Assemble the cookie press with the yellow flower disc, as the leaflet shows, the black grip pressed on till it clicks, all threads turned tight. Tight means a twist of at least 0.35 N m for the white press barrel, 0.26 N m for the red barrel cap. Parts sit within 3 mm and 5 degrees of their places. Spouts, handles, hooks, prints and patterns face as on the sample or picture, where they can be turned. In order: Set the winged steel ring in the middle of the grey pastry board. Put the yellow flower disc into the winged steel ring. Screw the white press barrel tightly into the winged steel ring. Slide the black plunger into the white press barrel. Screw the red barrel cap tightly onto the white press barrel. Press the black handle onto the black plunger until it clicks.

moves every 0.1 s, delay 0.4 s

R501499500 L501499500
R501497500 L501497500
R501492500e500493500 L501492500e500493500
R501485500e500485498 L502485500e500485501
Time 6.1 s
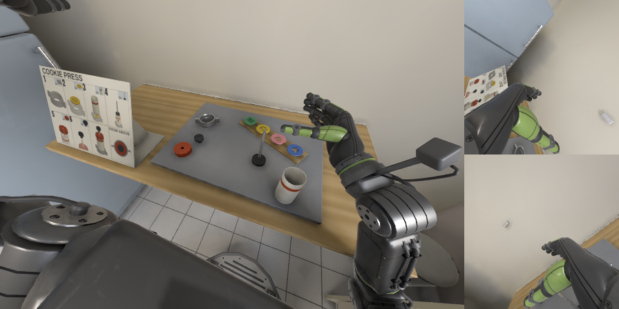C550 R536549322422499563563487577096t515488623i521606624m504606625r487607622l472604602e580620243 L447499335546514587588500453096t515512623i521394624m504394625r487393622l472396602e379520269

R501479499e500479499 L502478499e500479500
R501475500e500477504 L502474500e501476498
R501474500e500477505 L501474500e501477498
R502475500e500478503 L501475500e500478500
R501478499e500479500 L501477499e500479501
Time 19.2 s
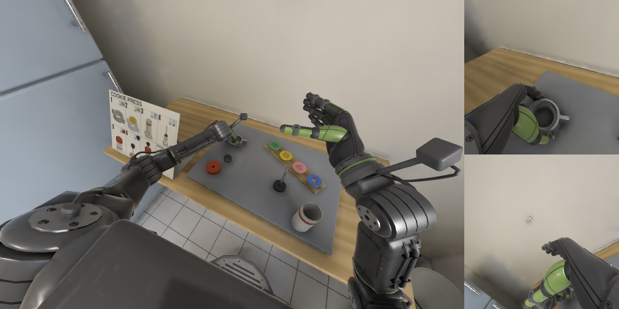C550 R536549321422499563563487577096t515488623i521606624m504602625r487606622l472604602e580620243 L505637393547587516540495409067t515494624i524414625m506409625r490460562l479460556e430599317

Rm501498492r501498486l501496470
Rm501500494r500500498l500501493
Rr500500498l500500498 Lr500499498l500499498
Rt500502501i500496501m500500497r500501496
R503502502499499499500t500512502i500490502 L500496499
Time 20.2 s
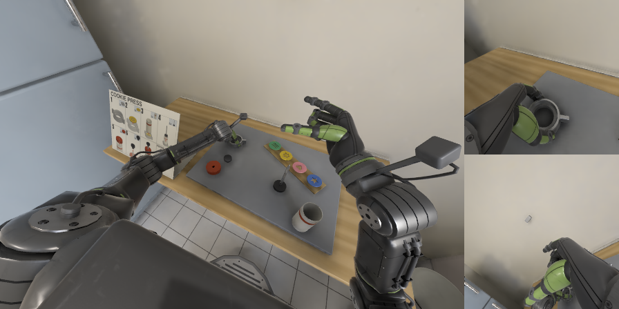C550 R536550322422501562562487578063t515493624i515599625m506544574r490540566l479539560e581620242 L505636393547587516540495409067t515494624i524414625m506409625r490458556l478458551e430599317

R519536525493493493500m500500501r500500501 L526496465500496500500e515507498
R519539525493493493500t500499499 L528499462500495500500e520511496
R518540524494494493500t500509501i500490501m500500499r500500499 L529501461500495500500e524513495
R517540523494494492500t500501500i500501500 L529500461500495500500e526513494
R515540522494494492500t500500499i500502500r499500500 L528501461500495500500e528512493
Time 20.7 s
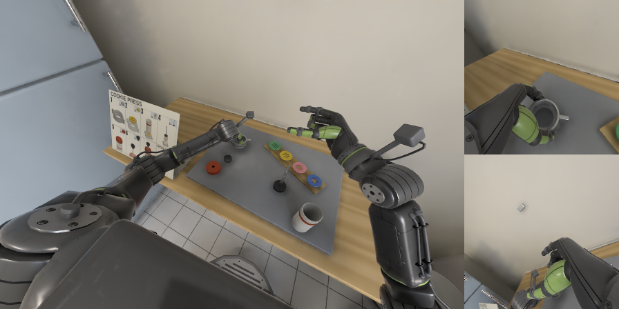C550 R544564334416514553552490585055t515498625i515593626m506543575r490540566l478539559e593615238 L511631385546587518545495411067t515494624i523414625m506409625r490457556l478458551e432599317

R515540521494494492500t500497499r500500501 L528501461500495500500e530511492
R514541521494493491500 L526501465500495500500e529510492
R514541521495493491500 L522501469500496500500e526508492
R512541520495494491500 L516502476500497500500
R511542519495494491500 L511502484500498500500
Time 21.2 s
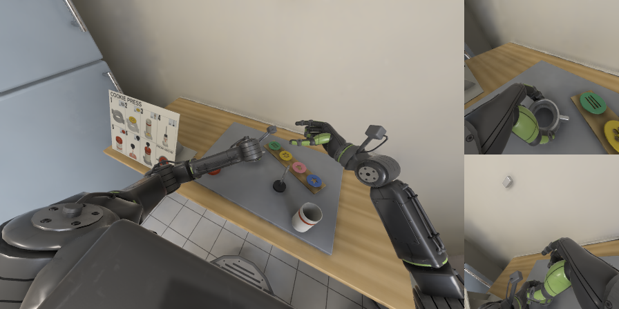C550 R553587347414531540540494591054t515500625i515593626m506543574r490540566l478539559e604606238 L526632365544587523554495416067t515494624i523414625m506409625r490457556l478458551e444606314

R510543519495494491500 L505504491
R510543519496494491500 L501505496
R509540516497494491500 L498505499
R508534513497495492500 L498504500
R506525510498497493500 L499503499
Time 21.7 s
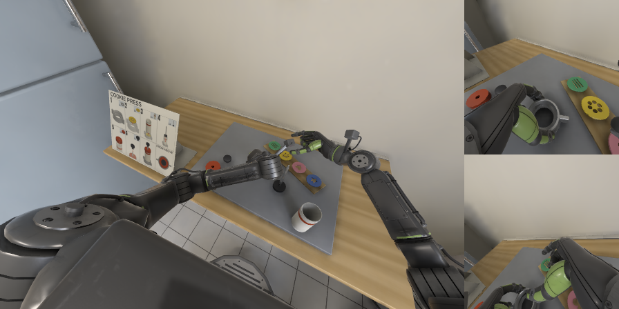C550 R561611358415547525528498596055t515499624i515594626m506543574r490540566l478539559e603602247 L535634352542587526559495419067t515494624i523414625m506409625r490457556l478458551e456610309

R504517506499498495500 L499501499
R502509503499499497500 L499501498
hold
hold
R500499499
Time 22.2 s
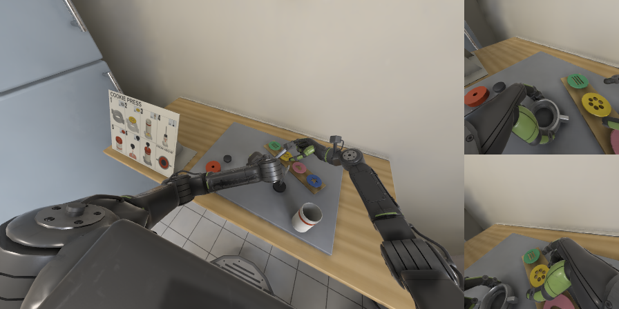C550 R565630366420559515519500598055t515499624i515594626m506543574r490540566l478539559e595600258 L536637352543587526559495419067t515494624i523414625m506409625r490457556l478458551e456612308

Rt500503500i500499500
R497503499t500505500i500496500
R494509500
R492513500t500501500i500501500
R493512500t500507500i500495500r500500499
R494508499t500502500i500499500
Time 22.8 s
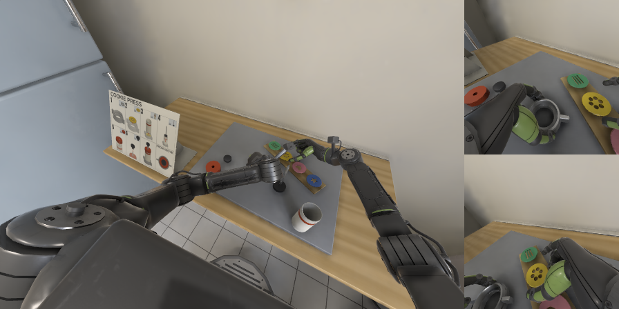C550 R566632366421560514518500598054t515499624i515594626m506543574r490540566l478539559e594599261 L536637352543587525559495419067t516494624i524414625m506409625r490457556l478458551e456612308

R497503499t500509500i500492500m500500499r500500498l501501499
Rt500498500i500501500m500500501r500500501l501500500
R499499500m500500501r500500501
Rm500500501r500500501l500500501
R499499499 Lt500463493i499518498m500519498
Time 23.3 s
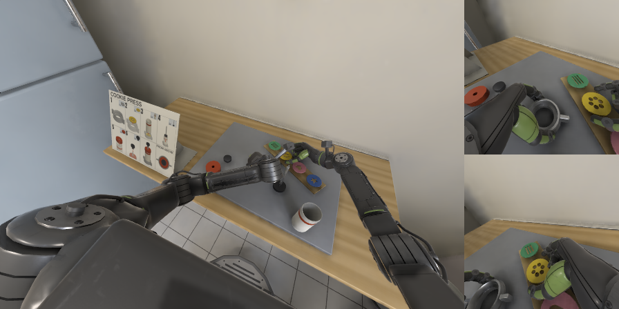C550 R563637367421560514518500598044t515507624i515588626m506543574r490540566l478539559e590601261 L536637352543587525559495419067t516494624i524414625m506409625r490457556l478458551e456612308

Rt500502500i500499500
R500498498t500505500i500497500
R500497499501500499500
Rt500505500i500497500
Rt500504500i500497500
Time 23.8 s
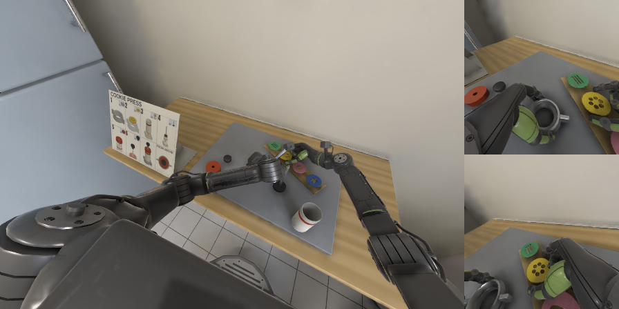C550 R563638367421560514518500598046t515505624i515589626m506543574r490540566l479539559e590601261 L536637352543587525559495419067t516494624i524414625m506409625r490457556l478458551e456612308

Rt500504500i500496500
hold
Rt500503500i500496500
Rt499500500i500499500
Rm500500499r500500499l500500499
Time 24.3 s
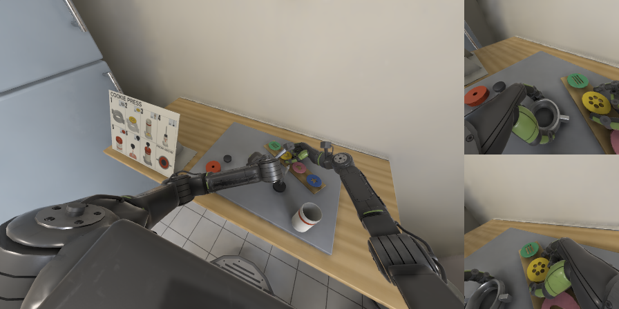C550 R563638367422561515518499598037t515512624i515585626m506543574r490540566l479539560e590602261 L536637352543587525559495419067t515494624i524414625m506409625r490457556l478458551e456612308

Rm500500498r500500498
Rt501502500
Rl500500499
R499498498m500500499
R499497498i500499500
Rt500501500
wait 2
R499495499500499500500 Lt500476498i499512500m500513499
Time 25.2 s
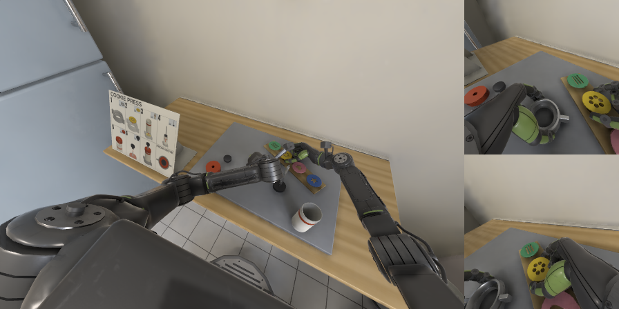C550 R563638367422561515518499598036t515513624i515583626m506543572r490540564l478539558e590602261 L536637352543587525559495419067t515494624i524414625m506409625r490457556l478458551e456612308

R499491499500498500500 Lt500494500i500503500m500503500
R498486499500495500500 Lt500502500i500498500m500499500
R496484498500493500500 L499499499t500503500i500497500m500497500
R489486495500489500500 L498496498t500508500i500494500m500494500r500501501l500500501
R482490492500486500500 L496492497t499518498i499482499m500484500r500502504l500502504
R476493490500484500500 L493487496t500515499i499485500m500488500r500501503l500501503
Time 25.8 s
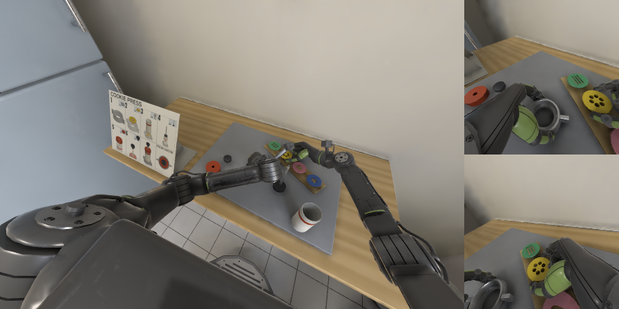C550 R563636367422561514517500599036t515513624i515583626m506544572r490540564l478539558e591601261 L536637352543587525559495419068t515494624i524414625m506408625r490457556l478458551e456612308

R473495488500484500500 L491482495501501499500t500507499i499491499m500494500r500501506l500501504
R473496487500483500500 L489478493502502496500t500499500m500503499e486497505
R473497487500483500500 L487477492504504493500t500497501i500501500m500503500r500500503l501502504e479497504
R474498488500483500500 L486478491504505493500r500500502
R474498488500483500500 L486482491504504493500r500500502l501501503
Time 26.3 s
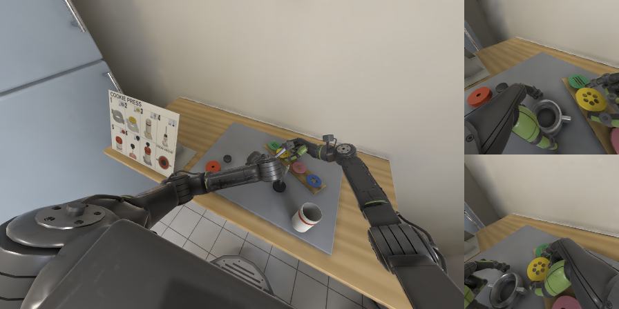C550 R556630363420561496495500600036t515513624i515583626m506544572r490540564l478539558e589597266 L534634351542587525559495419096t515511623i524397625m507394626r490459559l478459554e455611308

R476499489500485500500 L489489492503503494500r500500502
R480500490500487500500 L491495493502502496500r500500502
R486501493500491500500
R491501495500494500500 Lr500501501
R496500496 L501499499
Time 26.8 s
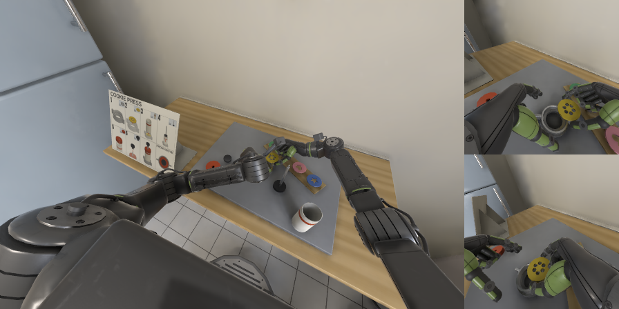C550 R542629356425560472464499593036t515513624i515583626m506544572r490540564l478539558e582593273 L528623347553580527553494415096t515510624i523397625m506396625r490459564l478461558e444611309

R499498497500499500500
hold
hold
hold
hold
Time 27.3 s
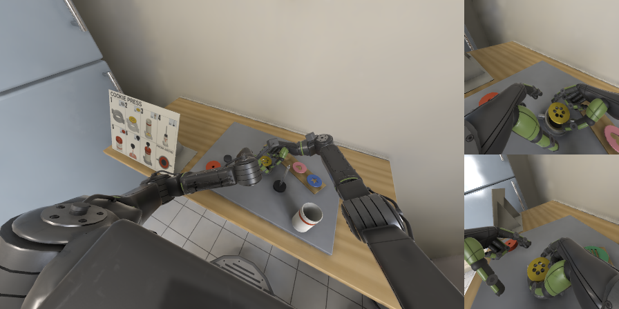C550 R536630353431560461451499587036t515513624i515583626m506544572r490540564l478539558e576589278 L526622345556578528551493414096t515510624i523397625m506396625r490460566l479461559e441611308

L499499499
R500499498 L499500500
hold
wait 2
R500502497501500500500
R500505496502500499500
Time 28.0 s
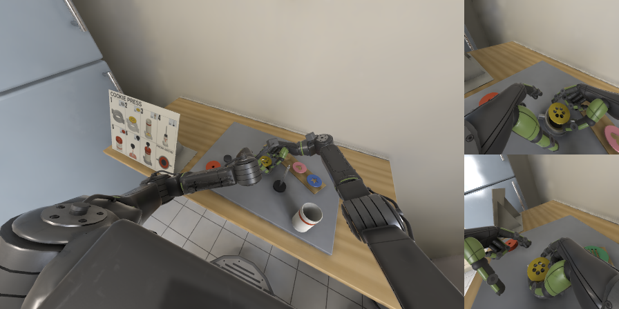C550 R536630353431560461450500587036t515513624i515583626m506544572r490540564l478539558e576589279 L526622345556578528551493414096t515510624i523397625m506396625r490460566l479461559e440611308

R501507496502500499500
R501506497
R500505497
R499503498
Rt499501500
hold
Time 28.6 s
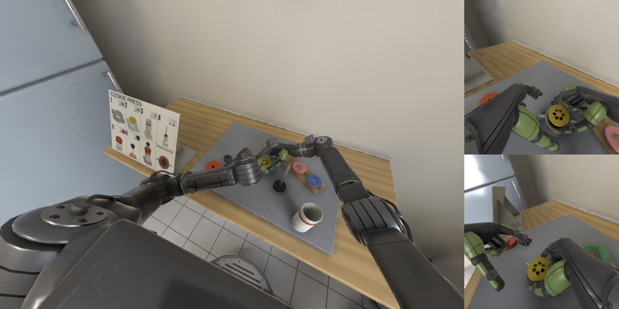C550 R536633352431562462450498587036t515513624i515583626m506544572r490540564l478539558e576591278 L525622345556578528551493414096t515510624i523397625m506396625r490460566l479461559e440611308

hold
R500499498
hold
R500499497
hold
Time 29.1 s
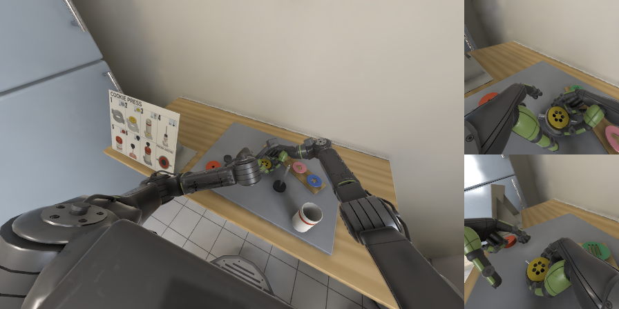C550 R536635352431562462450498587036t516512625i515583626m506544572r490540564l478539558e575590278 L526622346556578528551493414096t515510624i523397625m506396625r490460566l479461559e440611308

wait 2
L500498499500502499500t500503499i500497499m500497500
Rt500499500i500499500 L500496500500505499500
R501498498t500498500i500502500 L500495501501508498500
R501497498t500495500i500505500 L501494502501511497500i500499500
R501492499t500488500i500511500m500500501 L502494504501513497500
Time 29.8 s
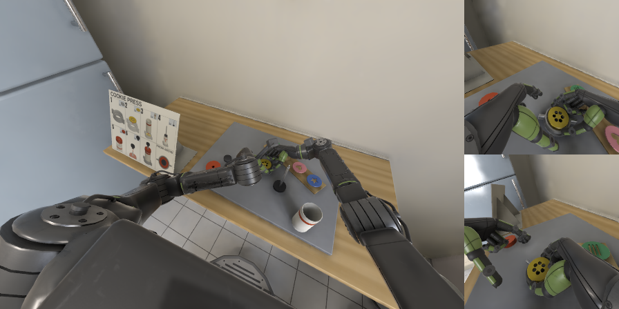C550 R536635352431562462450498587036t516513625i515583626m506544572r490540564l478539558e576591278 L526622345556578527551493414096t515510624i523397625m506396625r490460566l479461559e440611308

R503487500t499489500i500508500r500500501l500500501 L503495506501514497500e480488506
R508482500502499498500m500500502 L504499506501515496500
R513478499503497496500 L504502506501515496500
R522477494504495493500r500500501l501500501 L504504505501516496500
R531479489506494491500e525489494 L503505505501516496500
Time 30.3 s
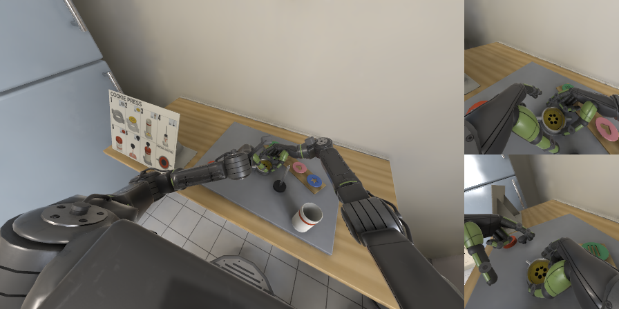C550 R537633352431562462450498587047t516505625i515591626m506543572r490540564l478539558e576591277 L527620347564575517534493406096t515513623i524394624m507394625r490460566l479461559e433609309

R536480483507493489500 L503506505500515496500
R538480479508492488500 L503507504500515497500
R537482474508492488500 L503507504500515497500
R534482469509492489500 L503506505500515496500
R529483464509491490500 L503506504499515496500
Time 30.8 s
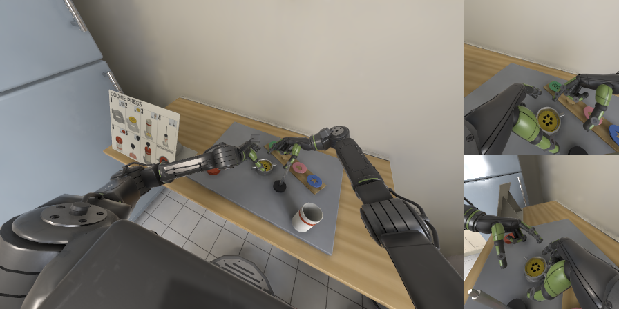C550 R549623350442572462444498583053t515500625i515593626m506543574r490540566l479539559e585588275 L529622349571570499505493400096t515513623i524394624m507394625r490460566l479461559e423603310

R524483461509491490500 L503507504499515496500
R517484457510492490500 L503506504499515496500
R510485454510492490500e529498461 L502506504499515497500
R501487451510491490500 L502505504499514497500e505480516
R493489451510491491500 L502504504499511497500e507484513
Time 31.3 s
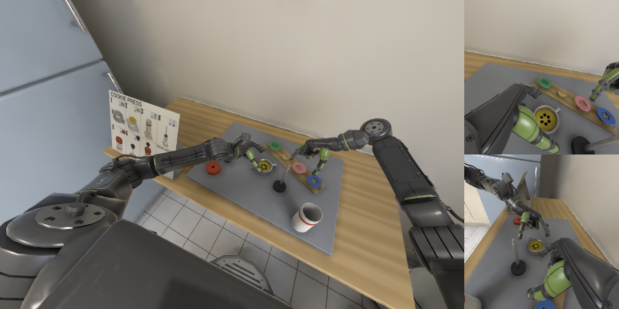C550 R567615334465588469431499573053t515500625i515593626m506543574r490540566l479539560e603587262 L531626351572566477476493403096t515513623i524394624m507394625r490460566l479461559e417597312

R485492452511491492500 L501502503499508498500
R479495455511492492500 L501502501499506499500
R476498460510493493500
R477499468508493495500
R482500477506495496500
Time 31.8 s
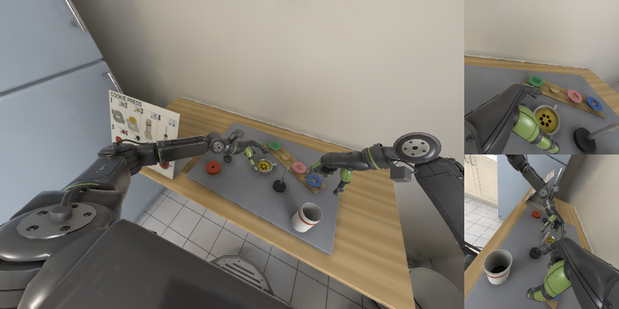C550 R570609310487598484421500561053t515500625i515593626m506543574r490540566l479539560e617586240 L532630354568561459453493412096t515513623i524394624m507394625r490460566l479461559e418588319

R488501485504497497500
R493500493502498499500 L500499499
hold
hold
hold
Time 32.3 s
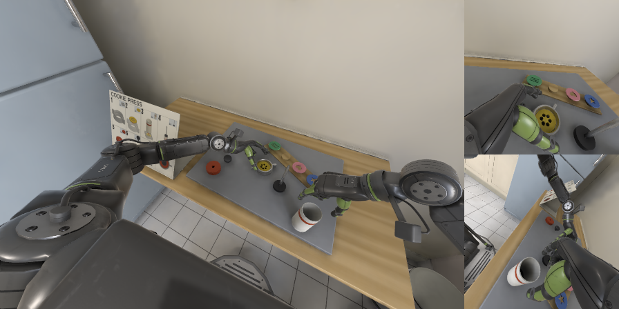C550 R560609294500600499414500552053t515500625i515593626m506543574r490540566l479539560e622586227 L532630354567560456450493414096t515513623i524394624m507394625r490460566l479461559e420588320

R500499499
hold
R500499500
L499498499
hold
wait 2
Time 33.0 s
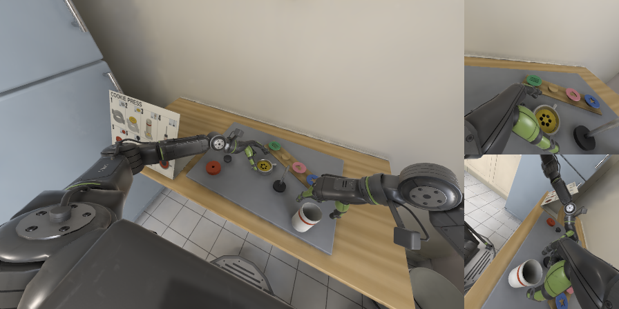C550 R559609293500600500414500551053t515500625i515593626m506543574r490540566l479539560e622586226 L532630354567560456450493414096t515513623i524394624m507394625r490460566l479461559e420588320

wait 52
Rt500499500i501503500m500500506
Rt500495500i504507500m499503524
Rt500491499i506510499m499525544
Rt500490499i507509499m500557544
Rt500492499i505506499m501559527
Rm501536507
Rm501516499
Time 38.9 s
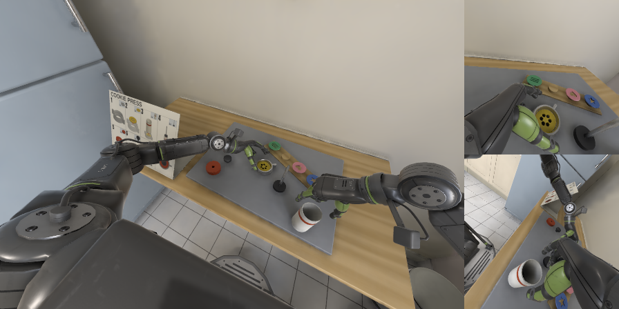C550 R559609293500600500414500551056t515498625i516596626m506543582r490540566l479539560e622586226 L532630354567560456450493414096t515513623i524394624m507394625r490460566l479461559e420588320

hold
hold
R499508498t500508501i500494501m500495500 L503506496t500491502i500506502m500505500
R499517498t500516501i500485501m500488500 L507513494501500500500t500490502i500509502
R500519498t500516501i500485501m500488500 L508515494i500508501
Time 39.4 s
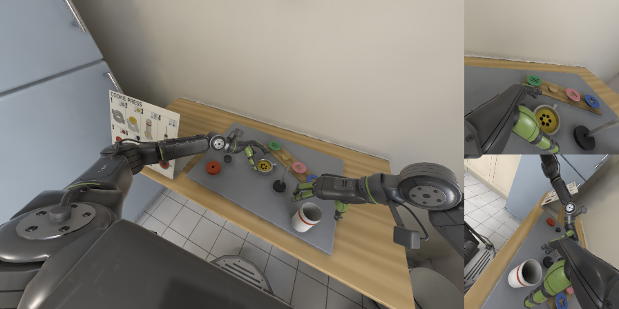C550 R559609293500600500414500551096t515488623i523606624m506602625r490540566l479539560e622586226 L532630354567560456450493414096t515513623i524394624m507394625r490460566l479461559e420588320

R500516498t500513500i500488500m500488500 L506512495t500495500m500505500
R500511498t500513500i500489500m500488500 L503507496t500497500i500502499m500505500
R499505499t500515500i500489500m500488500 L501504498t500497500i500504500m500505500
R499501499t500514500i500489500m500488500 Lt500496500i500504500m500505500
Rt500501500i500496500m500488500 Lt500496500i500505500m500505500
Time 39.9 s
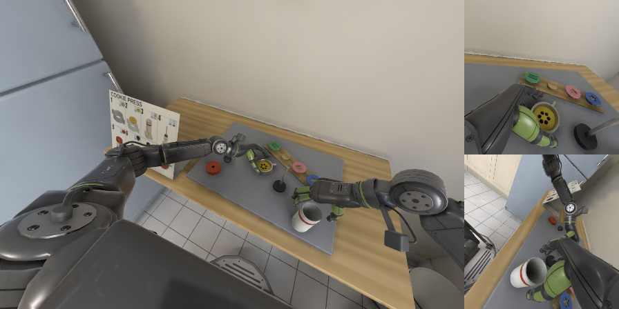C550 R559615293500600500414500551075t515503624i523591625m506595625r490540566l479539560e621589224 L535635352567561457450494414087t515503625i523403626m506398625r490460566l479461559e423591319

Rt501504500i500498500m500498500 Lt500496500i500504500
Rt502519497i499493499m500495498r500501498l500500498 Lt500496500i500504500m499505500
Rt503534492i499487498m500490497r500500497 Lt500501500i500505500m499505500
Rt503536490i499484497m500486496l501500497 Lm499505500
Rt503535491i498481497m499483496r500500497 Li500505500m499505500
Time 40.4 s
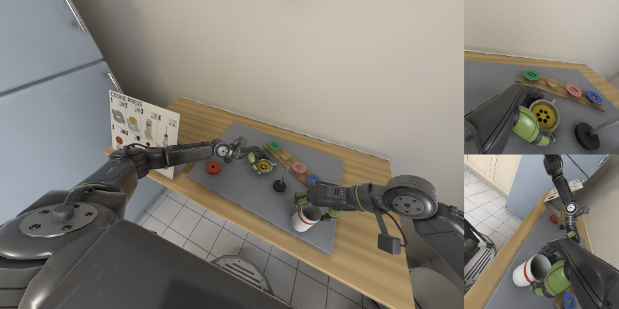C550 R559618293500600500414500551054t514512625i524581626m506581626r490540566l479539560e621589223 L536637352567561457450494414077t515498625i523408625m507404625r490460566l479461559e423592319

R500495500500499500500i498480497m499482496r500500497l501501497 Lt500494500i500502500m499503500
R500490500 Lt500480500i500508500m499509500r500500498l500500498
R503485505500497500500r500500497l500500498 Lt501467496i499515499m499516498r500500497l501500497
R507482512500495500500r500500497l500500498 Lt502465496i499517499m499518498
R513484524500493500500 Lt502465495i499519498m499520497r500500497l501499497
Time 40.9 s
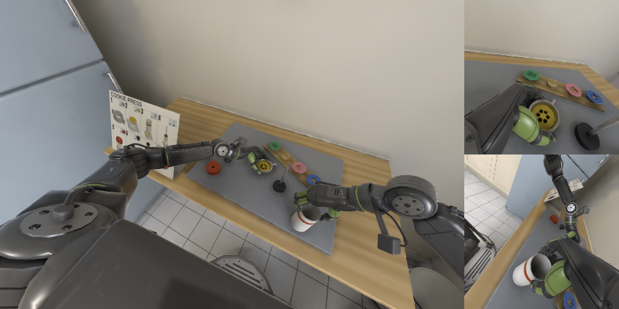C550 R559618292500600500414500551051t515516624i524582625m506582625r490540563l479539557e620589223 L536637352567561457450494414073t515498625i523413625m507408625r490460566l479461559e423592319

R517487535500490500500 Li499520498r500500497
R518489543500489500500t502535490r499501498l500501498 Ll500499498
R514489548500488500500 Lr500500497l500500498
R508489550500488499500
R501490551500488499500 Li498519498r500499497l500499498
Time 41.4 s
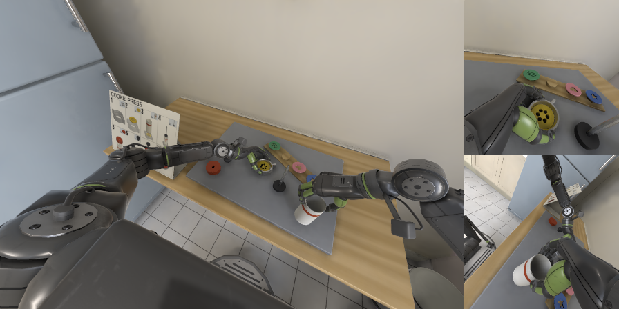C550 R562611298500600500410500544051t515515624i524581625m506581625r491540559l479540553e620587230 L536637352567561457450494414068t515494625i524414625m507408625r490460563l479461556e423592320

R492490550501488499500r500502499l500501499
R483491548501488499500
R473494543501488499500 Lr500499498l500499499
R465497538501488500500
R457501530500488499500
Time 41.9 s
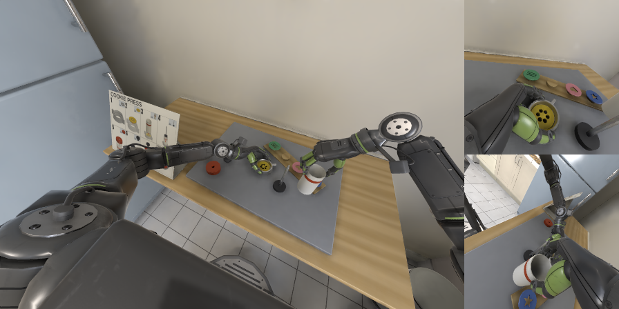C550 R568606324500600499403500523051t514515624i524581625m506581625r490541557l479541551e611582255 L536637352567561457450494414068t515494625i524415625m507409625r490460559l479460553e423592319

R454504523500489499500 Lr500499499l500500499
R457507514501490500500
R463508508501491500500e467490515
R473506503501494500500e479489511
R483504501501496500500e487491506
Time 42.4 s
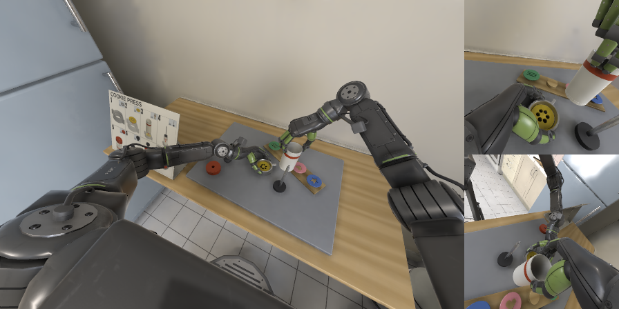C550 R551604348500600499400500498051t514515624i524581625m506581625r490542556l478542551e584570283 L536637351567561457450494414068t515494625i524415625m507409625r490458556l478458551e423592319

R492501499
R498500498
hold
hold
hold
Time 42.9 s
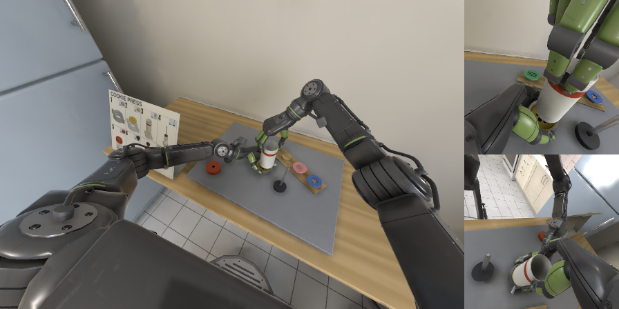C550 R536608352500600499401500485051t514515624i524581625m506581625r490542556l478542551e574566287 L536637351567561457450494414068t515494625i524415625m507409625r490458556l478458551e423592319

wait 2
Lt503465495
R501498497
hold
R501499498
hold
R501500498t503530493i498483498m501485497r500501500
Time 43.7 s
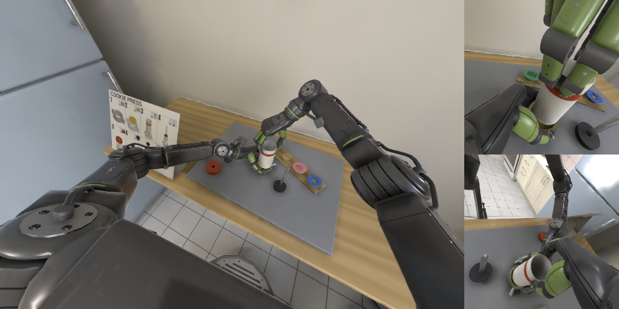C550 R535608352500600500401500485051t514515624i524581625m506581625r490542556l478542551e574566287 L536636351567561457450494414068t515494625i524415625m507409625r490458556l478458551e423592319

R501502498500500501500t503527494i498485498m501487497
R502504498t503524495i498486498m501488497e500498500
R501504498501500501500t502523496m500489498e502498500
R501503498501500501500t502522496i498487499e501498501
R500504497t501521497i498488499m500490498e499500501
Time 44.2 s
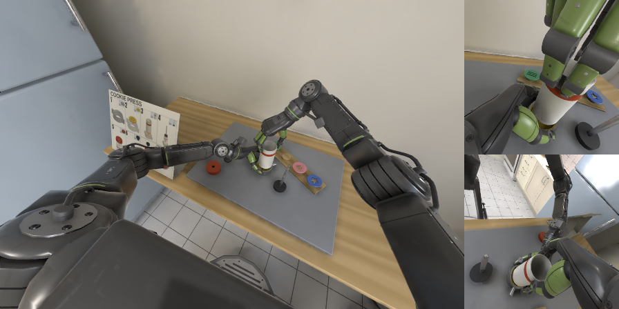C550 R535608352500600500401500485051t514515624i524581625m506581625r490543556l478542551e574567287 L536636351567561457450494414068t515494625i524415625m507409625r490458556l478458551e423592319

R501503498t501521497m500491498e499498501
R501503498t501520497i499489499e499498501
R501501498500505500500e505501499
R502501498500513500500e517506492
R503501498500525500500t503519497
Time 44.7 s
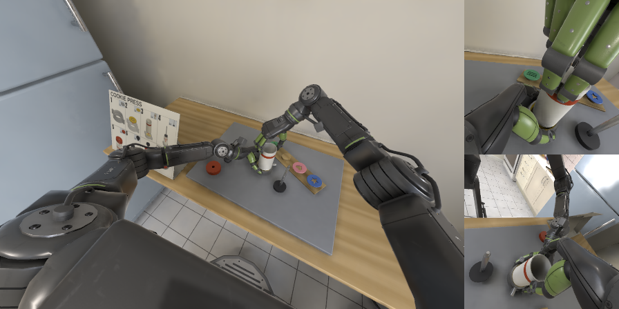C550 R535611352498600500401498485052t515514624i523581626m506581625r490543556l478542551e576567287 L536637351567561457450494414068t515494625i524415625m507409625r490458556l478458551e423592319

R503501497500538500500
R503501497500545500500
R502501497500546500500
R502501498500544500500
R501501498500542500500
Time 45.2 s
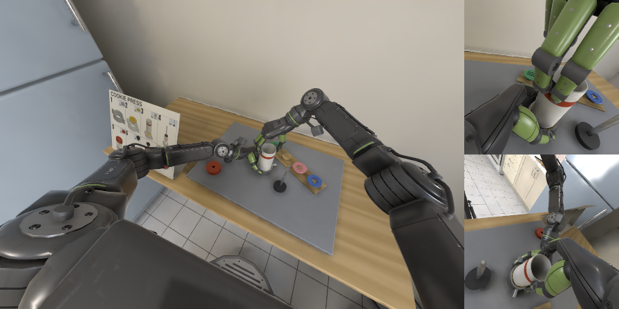C550 R535612352498600500400498504052t514515624i524581626m506582625r490543556l478542551e583569284 L536637351567561457450494414068t516494625i524415625m507409625r490458556l478458551e424592319

R501501497500542500500
R501501497500543500500
R501501497500544500500e493498506
R500501498500546500500
R500501498500549500500
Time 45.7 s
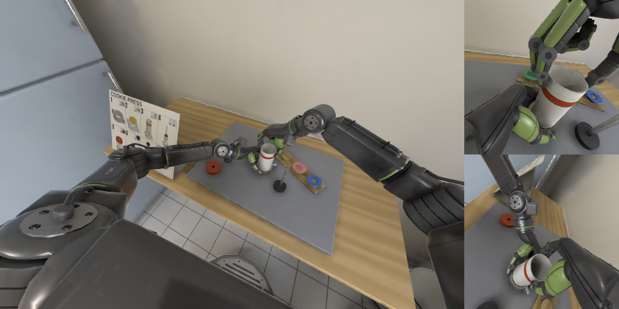C550 R535612351499600500434499575052t514515624i524582626m507582625r490543556l478542551e598571274 L536637352567561457450494414068t516494625i524415625m507409625r490458556l478458551e423592319

R500501498500550499500
R500501498499550499500e460502521
R500500499499550500500
R500501499500550500500e455491520
R500500498500544499500e460480518
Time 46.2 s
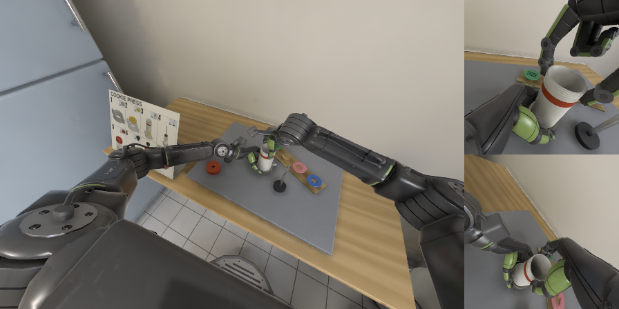C550 R535612351499600501511499599052t515515624i524582626m507582625r490543556l478542551e593571278 L536637352567561457450494414068t516494625i524415625m507409625r490458556l478458551e423592319

R501500498500535499500e469479513
R501500498500522499500
Re489493504
R501500498500502500500
hold
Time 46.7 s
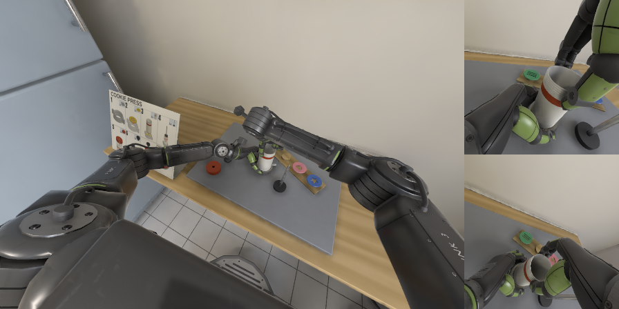C550 R534613351500600500583500555052t515514624i524582626m507581625r490543556l478542551e572567288 L536637352567561457450494414068t516494625i524415625m507409625r490458556l478458551e424592319

Rt500518497i498490499m500492499
Rt500508499i499495499m500496499
R501500499499498500500t500499500i500501500m500501500
R501500499500490500500t500498500i500502500m500502500e509492499
R501500498500480500500t500496500i500504500m500504500
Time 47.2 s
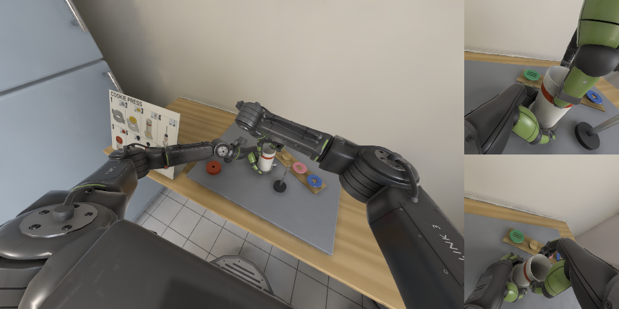C550 R535613351501600501592499538052t515514624i524582626m507581625r490543556l478542551e568563290 L536637351567561457450494414068t516494625i524415625m507409625r490458556l478458551e424592319

R501499499500469500500t500492500i500507500m500507500r500498502l500499502e529490493
R501498499500459500500i500505500m500505500r500497504l500499503
R501498499500454500500t500496500i500502500m500502500r500498507l501498506e542501483
R501498499500453501500l500499504
R501498499500452501500r500500504
R501498499500452500500r500500502l500500502e531498482
